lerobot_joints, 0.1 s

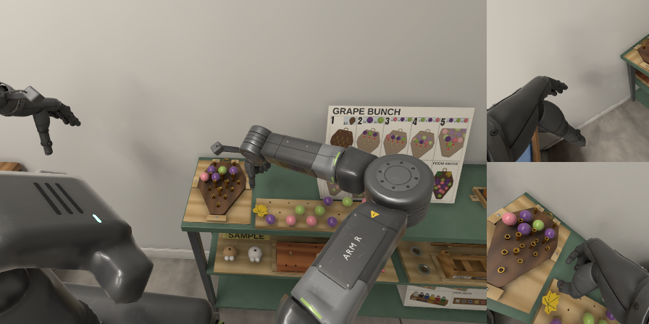R joints 119 39 -116 103 79 -62 65, 534 -157 95, -14 -1 -99, 99 5 -14, 23, tips 15 20 124, 15 73 125, 6 43 74, -10 40 66, -21 39 60. L joints -11 122 37 106 104 -66 36, 467 332 289, 0 0 -100, -100 0 0, 96, tips 15 12 123, 21 -106 124, 4 -106 125, -13 -107 122, -28 -104 102. Torso joints 242. Base. Camera -26 -205 714, 71 10 -70, 11 -99 -2
{"right_j1.pos": 118.8, "right_j2.pos": 39.0, "right_j3.pos": -115.5, "right_j4.pos": 102.8, "right_j5.pos": 79.0, "right_j6.pos": -61.8, "right_j7.pos": 64.8, "right_grip.pos": 24, "right_thumb_x.pos": 15.1, "right_thumb_y.pos": 20.2, "right_thumb_z.pos": 124.0, "right_index_x.pos": 15.3, "right_index_y.pos": 73.0, "right_index_z.pos": 125.4, "right_middle_x.pos": 6.2, "right_middle_y.pos": 43.5, "right_middle_z.pos": 74.2, "right_ring_x.pos": -10.1, "right_ring_y.pos": 40.1, "right_ring_z.pos": 65.8, "right_little_x.pos": -21.4, "right_little_y.pos": 39.1, "right_little_z.pos": 59.6, "left_j1.pos": -10.9, "left_j2.pos": 121.6, "left_j3.pos": 36.6, "left_j4.pos": 106.3, "left_j5.pos": 103.5, "left_j6.pos": -65.6, "left_j7.pos": 36.2, "left_grip.pos": 100, "left_thumb_x.pos": 15.0, "left_thumb_y.pos": 12.0, "left_thumb_z.pos": 123.1, "left_index_x.pos": 21.1, "left_index_y.pos": -105.6, "left_index_z.pos": 124.2, "left_middle_x.pos": 4.0, "left_middle_y.pos": -106.2, "left_middle_z.pos": 125.3, "left_ring_x.pos": -12.6, "left_ring_y.pos": -106.9, "left_ring_z.pos": 121.5, "left_little_x.pos": -28.2, "left_little_y.pos": -104.4, "left_little_z.pos": 102.2, "t1.pos": 241.9, "forward.pos": 0.0, "left.pos": 0.0, "turn_left.pos": 0.0}

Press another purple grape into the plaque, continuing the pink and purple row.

{"right_j1.pos": 121.1, "right_j2.pos": 48.7, "right_j3.pos": -117.2, "right_j4.pos": 107.0, "right_j5.pos": 80.5, "right_j6.pos": -62.2, "right_j7.pos": 57.7, "right_grip.pos": 24, "right_thumb_x.pos": 15.5, "right_thumb_y.pos": 20.2, "right_thumb_z.pos": 123.9, "right_index_x.pos": 15.2, "right_index_y.pos": 72.9, "right_index_z.pos": 125.4, "right_middle_x.pos": 6.1, "right_middle_y.pos": 43.4, "right_middle_z.pos": 74.2, "right_ring_x.pos": -10.1, "right_ring_y.pos": 40.1, "right_ring_z.pos": 65.8, "right_little_x.pos": -21.1, "right_little_y.pos": 39.2, "right_little_z.pos": 59.8, "left_j1.pos": -10.8, "left_j2.pos": 121.6, "left_j3.pos": 36.6, "left_j4.pos": 106.3, "left_j5.pos": 103.5, "left_j6.pos": -65.7, "left_j7.pos": 36.2, "left_grip.pos": 100, "left_thumb_x.pos": 15.0, "left_thumb_y.pos": 12.0, "left_thumb_z.pos": 123.1, "left_index_x.pos": 21.1, "left_index_y.pos": -105.6, "left_index_z.pos": 124.2, "left_middle_x.pos": 4.0, "left_middle_y.pos": -106.2, "left_middle_z.pos": 125.3, "left_ring_x.pos": -12.6, "left_ring_y.pos": -106.9, "left_ring_z.pos": 121.5, "left_little_x.pos": -28.2, "left_little_y.pos": -104.3, "left_little_z.pos": 102.2, "t1.pos": 241.5, "forward.pos": 0.1, "left.pos": 0.1, "turn_left.pos": 0.0}
